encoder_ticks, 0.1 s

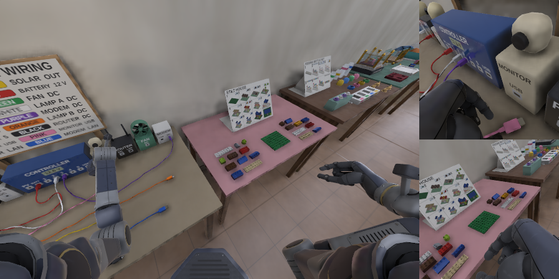R joints 51 20 19 124 52 -113 20, 359 -382 260, 45 56 -69, 78 -63 0, 9, tips 15 30 124, 15 64 126, 6 44 75, -10 40 66, -22 39 59. L joints 37 30 -13 73 -25 -74 81, 517 532 49, 34 4 -94, 13 -99 0, 13, tips 15 -27 124, 15 -66 125, 6 -44 74, -10 -40 66, -21 -39 60. Torso joints 610. Base. Head 0 46. Camera 112 0 673, 70 0 -72, 0 -100 0
2633,2280,2262,3461,2645,768,2275,9,15,30,124,15,64,126,6,44,75,-10,40,66,-22,39,59,2467,2384,1900,2875,1767,1205,2971,13,15,-27,124,15,-66,125,6,-44,74,-10,-40,66,-21,-39,60,610,0,0,2048,2048,2569

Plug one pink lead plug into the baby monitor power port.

2633,2280,2263,3461,2645,768,2274,9,16,30,124,15,64,125,6,44,75,-10,40,66,-21,39,59,2455,2409,1901,2798,1761,1249,3005,13,15,-28,124,15,-65,125,6,-44,74,-10,-40,66,-21,-39,60,610,0,0,2048,2048,2569
